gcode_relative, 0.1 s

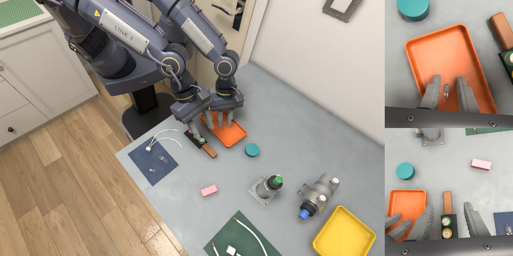R 586 -81 968, 51 8 -86, 9 -100 -4, 44. L 564 45 864, 34 -16 -93, -42 -91 0, 24. Camera 800 -296 1476, -41 32 -85, 60 80 1

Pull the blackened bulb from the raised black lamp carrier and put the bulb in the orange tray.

T2 G91 G1 X-0.4 Y0.7 Z5.4
